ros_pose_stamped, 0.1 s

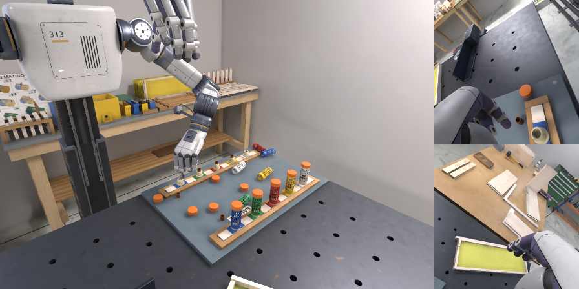R 634 30 1337, 0 0 -100, 100 0 0, 96, tips 15 -12 123, 21 106 124, 4 106 125, -13 107 122, -28 104 102. L 435 173 945, 1 0 -100, -34 94 0, 15, tips 15 -26 124, 15 -68 125, 6 -44 74, -10 -41 65, -22 -39 59. Base. Camera 1039 -214 1378, -69 59 -43, 65 76 1
right_pose: {position: {x: 0.6338, y: 0.0301, z: 1.3370}, orientation: {x: 0.707, y: 0.707, z: -0.001, w: 0.000}}
right_gripper: {position: 0.0960}
right_thumb: {thumb_x: 0.0150, thumb_y: -0.0120, thumb_z: 0.1231}
right_index: {index_x: 0.0211, index_y: 0.1056, index_z: 0.1242}
right_middle: {middle_x: 0.0040, middle_y: 0.1063, middle_z: 0.1253}
right_ring: {ring_x: -0.0125, ring_y: 0.1067, ring_z: 0.1216}
right_little: {little_x: -0.0281, little_y: 0.1044, little_z: 0.1022}
left_pose: {position: {x: 0.4348, y: 0.1728, z: 0.9447}, orientation: {x: -0.173, y: 0.985, z: 0.001, w: 0.003}}
left_gripper: {position: 0.0149}
left_thumb: {thumb_x: 0.0154, thumb_y: -0.0261, thumb_z: 0.1243}
left_index: {index_x: 0.0152, index_y: -0.0682, index_z: 0.1254}
left_middle: {middle_x: 0.0064, middle_y: -0.0439, middle_z: 0.0736}
left_ring: {ring_x: -0.0098, ring_y: -0.0412, ring_z: 0.0648}
left_little: {little_x: -0.0215, little_y: -0.0389, little_z: 0.0590}
base: {forward: 0.0000, left: 0.0000, turn_left: 0.000}

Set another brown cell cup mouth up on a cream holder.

right_pose: {position: {x: 0.6334, y: 0.0301, z: 1.3371}, orientation: {x: 0.707, y: 0.707, z: 0.000, w: 0.000}}
right_thumb: {thumb_x: 0.0149, thumb_y: -0.0120, thumb_z: 0.1231}
left_pose: {position: {x: 0.4453, y: 0.1388, z: 0.9307}, orientation: {x: -0.047, y: 0.999, z: 0.000, w: 0.003}}
left_gripper: {position: 0.0151}
left_thumb: {thumb_x: 0.0153, thumb_y: -0.0263, thumb_z: 0.1243}
left_index: {index_x: 0.0150, index_y: -0.0677, index_z: 0.1254}
left_middle: {middle_x: 0.0062, middle_y: -0.0441, middle_z: 0.0732}
left_ring: {ring_x: -0.0098, ring_y: -0.0404, ring_z: 0.0654}
left_little: {little_x: -0.0213, little_y: -0.0387, little_z: 0.0589}
base: {forward: 0.0000, left: 0.0001, turn_left: 0.000}
